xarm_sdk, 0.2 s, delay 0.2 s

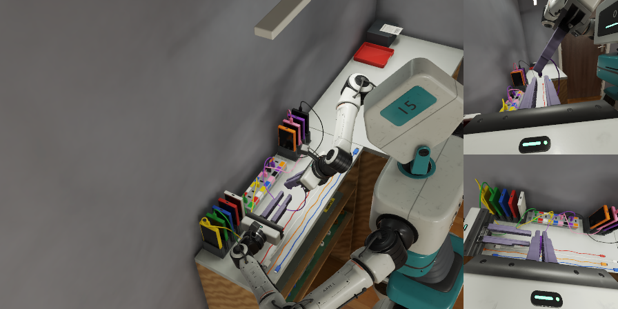R 431 82 216, 64 0 -76, 0 -100 0, 6. L 429 121 186, 0 -100 1, -100 0 0, 19. Base. Camera -141 1035 1544, 44 -53 -72, -83 -55 -11
right.set_servo_cartesian([430.8, 82.2, 216.2, -180.0, -40.2, -0.2])
right.set_gripper_position(39)
left.set_servo_cartesian([428.9, 120.9, 186.3, 16.8, -89.7, 73.0])
left.set_gripper_position(125)
base.move(0.0, 0.0, 0.0)

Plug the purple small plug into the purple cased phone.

right.set_servo_cartesian([436.8, -2.8, 225.8, -180.0, -40.1, -0.1])
right.set_gripper_position(0)
left.set_servo_cartesian([426.3, 155.4, 197.4, 170.1, -76.3, -74.3])
